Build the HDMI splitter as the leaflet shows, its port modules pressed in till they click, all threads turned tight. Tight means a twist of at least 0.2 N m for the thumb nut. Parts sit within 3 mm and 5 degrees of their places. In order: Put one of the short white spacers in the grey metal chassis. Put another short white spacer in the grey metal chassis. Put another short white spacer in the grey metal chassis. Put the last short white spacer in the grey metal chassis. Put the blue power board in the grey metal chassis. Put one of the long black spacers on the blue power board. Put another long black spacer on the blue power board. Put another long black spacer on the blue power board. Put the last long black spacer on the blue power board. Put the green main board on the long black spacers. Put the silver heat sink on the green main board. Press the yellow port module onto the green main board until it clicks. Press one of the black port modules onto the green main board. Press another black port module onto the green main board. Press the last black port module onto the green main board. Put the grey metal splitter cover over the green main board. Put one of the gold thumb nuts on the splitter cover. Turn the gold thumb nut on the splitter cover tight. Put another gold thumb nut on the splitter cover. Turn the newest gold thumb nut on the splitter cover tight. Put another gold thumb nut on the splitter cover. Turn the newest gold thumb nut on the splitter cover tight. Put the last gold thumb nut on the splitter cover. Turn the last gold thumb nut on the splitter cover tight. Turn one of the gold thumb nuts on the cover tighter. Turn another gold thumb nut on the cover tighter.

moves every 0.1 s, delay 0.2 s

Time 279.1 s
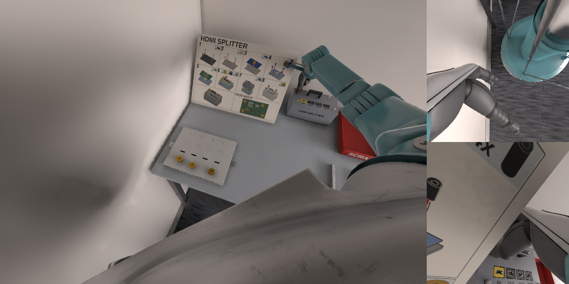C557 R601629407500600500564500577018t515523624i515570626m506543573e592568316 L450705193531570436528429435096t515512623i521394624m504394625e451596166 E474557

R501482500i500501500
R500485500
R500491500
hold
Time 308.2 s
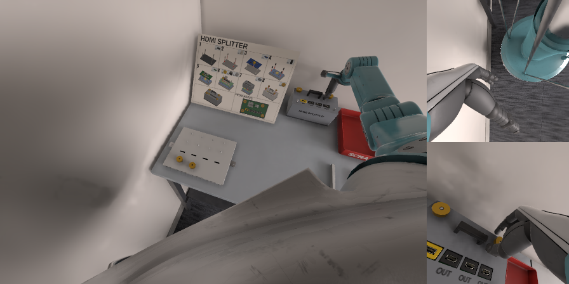C557 R628629397500600499549501587015t517526624i516569625m506544574e599572308 L450706193531570436528429435096t515512623i521394624m504394625e451596167 E474557

R513501490i499497500
R511501487i499495500
R508501486
R506501495i500491499
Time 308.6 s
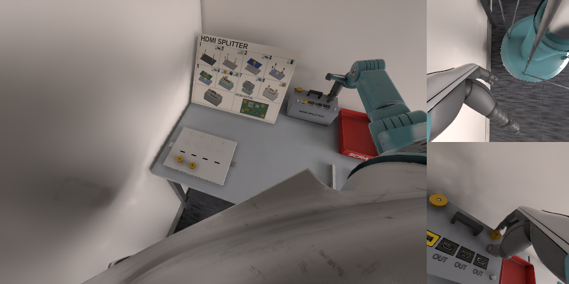C557 R631629394499600499549501587019t515525624i516574626m506544574e603573302 L450706192531570436528429435096t515512623i521394624m504394625e451596166 E474557

R507501509i501492498
R507501514i501495499
Ri500499500
Ri500502500
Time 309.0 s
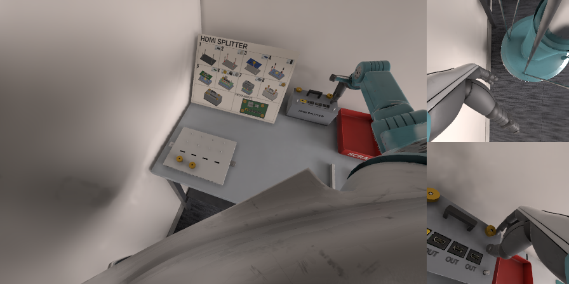C557 R635629393499600499549502587015t515525624i515566625m506544574e604572302 L450706193531570436528429435096t515512623i521394624m504394625e451596167 E474557

Ri500503500
Ri500503500
R501500502
R504498505
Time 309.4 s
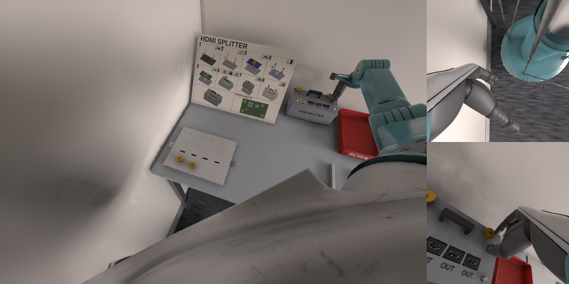C557 R635629394499600499549502587016t515525624i516568625m506544574e603571305 L450706193531570436528429435096t515512623i521394624m504394625e451596167 E474557

R503497508
R497498508
R490500507
R488500508
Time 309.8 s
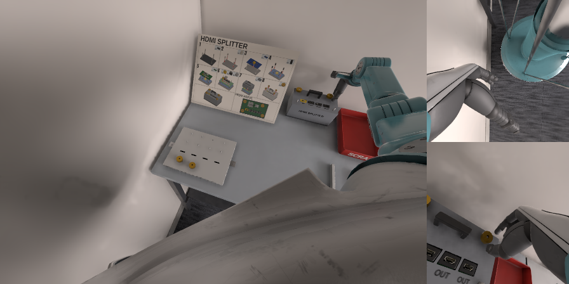C557 R636629397499600499549502587016t515525624i516569625m506544574e601569308 L450706193531570436528429435096t515512623i521394624m504394625e451596167 E474557

R489500511
R491500513t504502500
R493500510t505505500
R491500497t505508500
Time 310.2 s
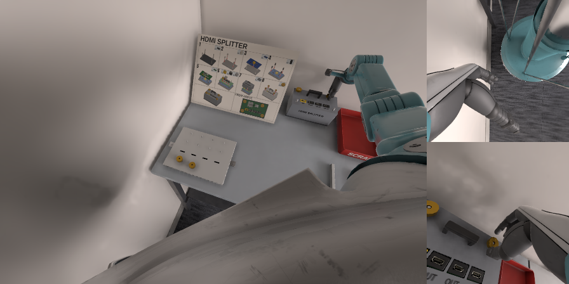C557 R633629399499600498549502587021t512520624i516569625m506544574e598568311 L450706193531570436528429435096t515512623i521394624m504394625e451596167 E474557

R489500483t503508499
R494500479t500503500e521514470
R503500487t498500500
R510501492
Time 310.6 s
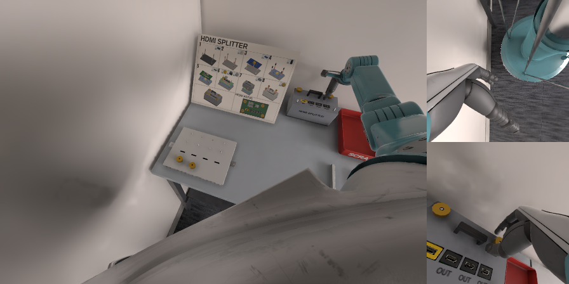C557 R628629397500600499549501587015t517526624i516569625m506544574e600571307 L450706193531570436528429435096t515512623i521394624m504394625e451596167 E474557

R513501490
R511501487t499499500i499495500
R508501486t500499500i499493500
R508500497i500491500
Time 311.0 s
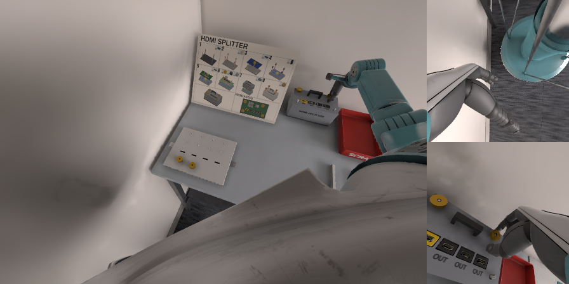C557 R631629393499600499549501587019t515525625i516575626m506544574e605572302 L450706192531570436528429435096t515512623i521394624m504394625e451596166 E474557

R512499515i501490499
R510499522i501496499
R499499516i500501500
R490500509i500503500
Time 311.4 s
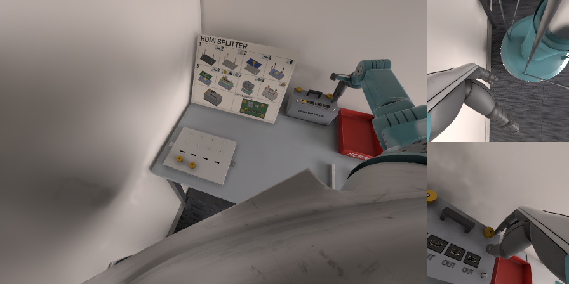C557 R636629395499600499549502587015t515525625i515566625m506544574e604570304 L450706193531570436528429435096t515512623i521394624m504394625e451596167 E474557

R488500508
R489500512
R492500514
R493500507t505506499
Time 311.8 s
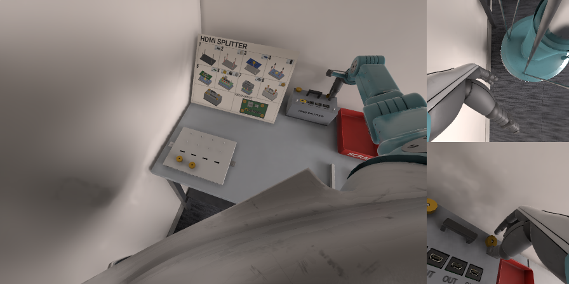C557 R633629399499600498549502587020t512521625i515568625m506544574e600568310 L450706193531570436528429435096t515512623i521394624m504394625e451596167 E474557

R490500492t504509499
R489502480t502508499
R496501481t500502500
R506500489t499499500
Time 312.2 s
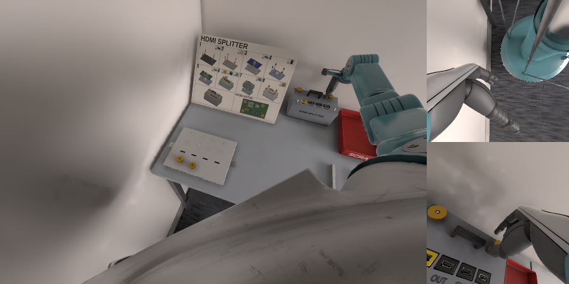C557 R629629398499600499549502587016t517525624i515569625m506544574e599569310 L450706193531570436528429435096t515512623i521394624m504394625e451596166 E474557

R512500492t498498500
R513501489
R510501486i499495499
R507501487i499492499
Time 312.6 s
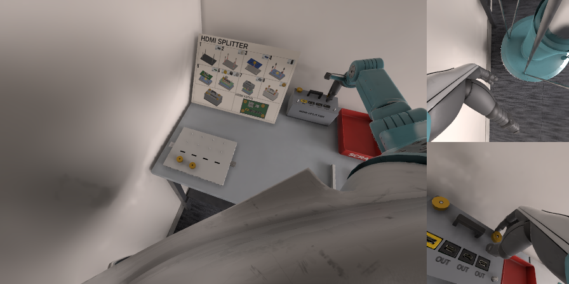C557 R631629394499600499549501587019t516525624i516574626m506544574e604572302 L450706192531570436528429435096t515512623i521394624m504394625e451596166 E474557

R509500502i500491499
R513499519i501492499
R507498522i500498499
R495499513i500501500
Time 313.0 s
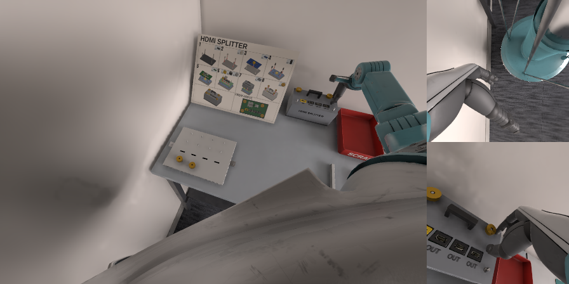C557 R635629393499600499549502587016t515525624i515568625m506544574e606572301 L450706193531570436528429435096t515512623i521394624m504394625e451596167 E474557

R489500508i500503500
R488500509i500502501
R490500512t503502500
R492500514t505504500
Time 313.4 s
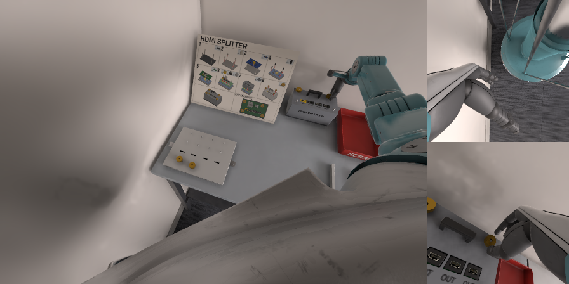C557 R634629398499600498549502587018t512523624i515568625m506544574e600568310 L450706193531570436528429435096t515512623i521394624m504394625e451596167 E474557

R492500503t505507500
R490501488t503509499
R491502478
R499500483t499500500
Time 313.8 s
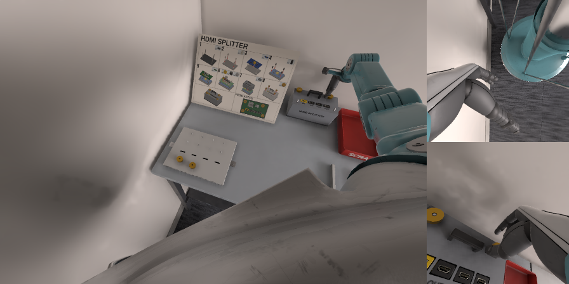C557 R630629400499600499549502587018t516523625i515569626m506544574e598567312 L450706192531570436528429435096t515512623i521394624m504394625e451596166 E474557

R507500491
R513501492
R513501488
R510501485i499494499
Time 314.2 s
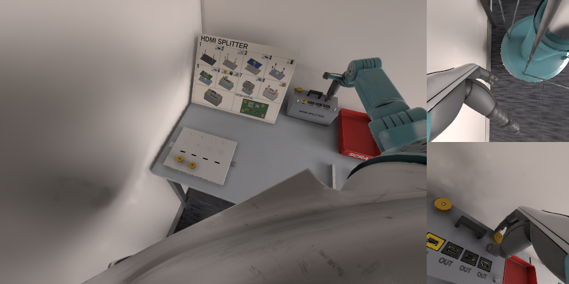C557 R630629395499600499549501587018t516525624i515573626m506544574e604572303 L450706192531570436528429435096t515512623i521394624m504394625e451596166 E474557

R507501491i500492498e508497493
R510500508i501491498
R512499521i501494499
R503498519i500499500
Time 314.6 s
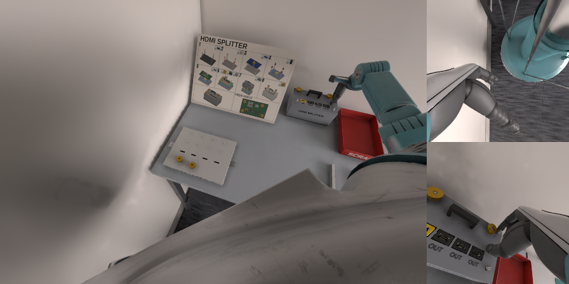C557 R634629391499600499549501587016t516525625i515569625m506544574e607571300 L450706193531570436528429435096t515512623i521394624m504394625e451596167 E474557

R493499511i500502501
R489500508i500503501
R489500510
R491500513
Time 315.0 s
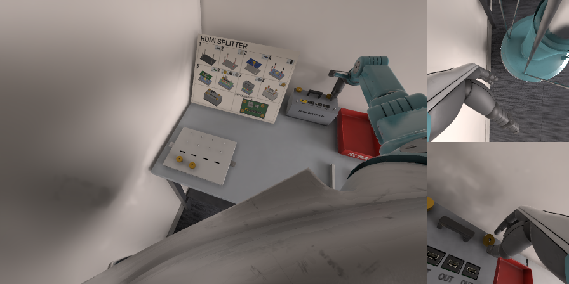C557 R634628398499600498549502587017t513523625i515568625m506544574e601567309 L450706193531570436528429435096t515512623i521394624m504394625e451596167 E474557

R492500511t504505499
R491501499t505508499
R489501484t503509499
R493501479t501504500
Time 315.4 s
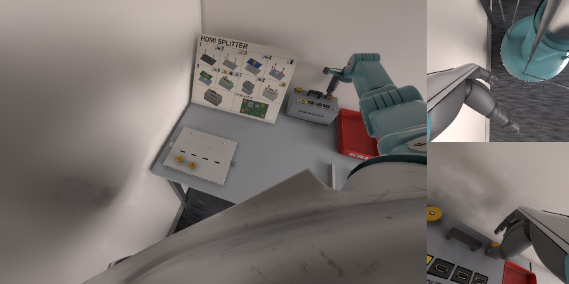C557 R631628401499600499549502587021t515520625i515569626m506544574e598566313 L450706193531570436528429435096t515512623i521394624m504394625e451596166 E474557

R502500486t499500500
R509500492t498498500
R513501491
R511501487i499495499
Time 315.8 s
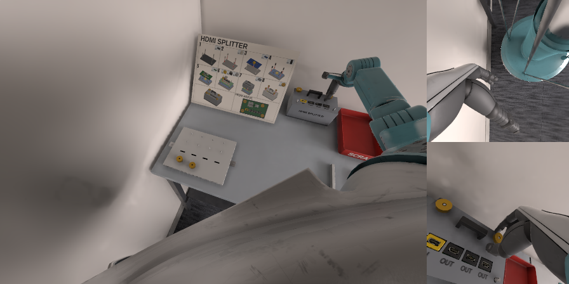C557 R629629395499600499549501587017t516526624i516572626m506544574e604571304 L450706193531570436528429435096t515512623i521394624m504394625e451596166 E474557

R508501485
R506501493i500491498
R508501508i501491498
R508500514i501494499
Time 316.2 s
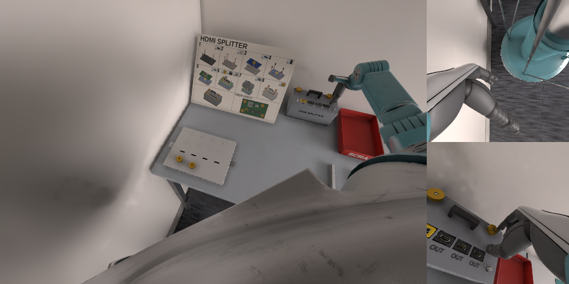C557 R633629391499600499549501587019t515525624i514574626m506544574e607571299 L450706193531570436528429435096t515512623i521394624m504394625e451596166 E474557

R504500509i500498500
Ri500502501
Ri500503501
hold
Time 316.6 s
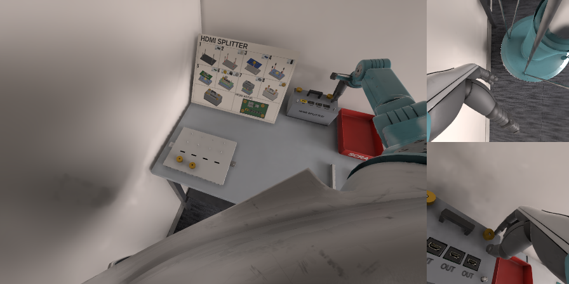C557 R635629394499600499549502587015t515524624i515566625m506544574e605569304 L450706193531570436528429435096t515512623i521394624m504394625e451596166 E474557

R502499503
R505498507
R502497508
R494499507
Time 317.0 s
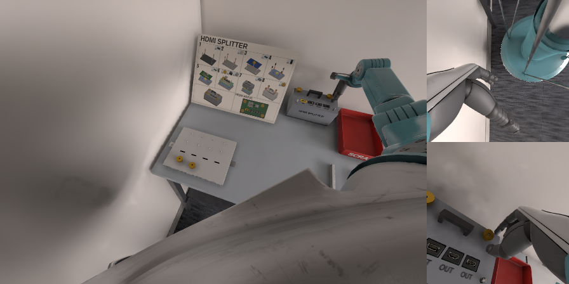C557 R636629395499600499549502587016t515524624i515568625m506544574e604569305 L450706193531570436528429435096t515512623i521394624m504394625e451596167 E474557

R489500507
R488500509
R490500511t503501500
R492500513
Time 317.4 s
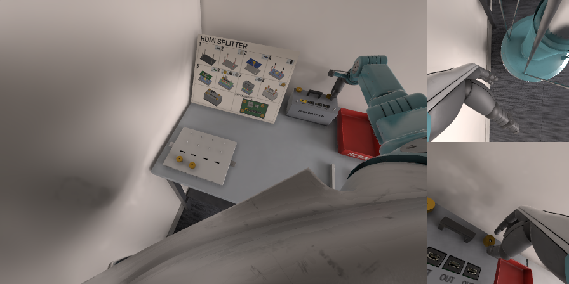C557 R634628398499600498549502587018t513523624i515569625m506544574e601567309 L450706193531570436528429435096t515512623i521394624m504394625e451596167 E474557

R492500507t505507500
R490501492t504509499
R490501480t503508499
R497501481t500501500
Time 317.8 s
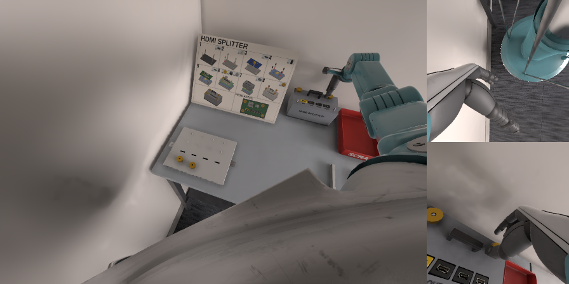C557 R630628401499600499549502587018t516522625i515569625m506544574e598566313 L450706192531570436528429435096t515512623i521394624m504394625e451596166 E474557

R506500489t499499500
R512501491t498498500
R513501489
R510501486t499499500i499495499
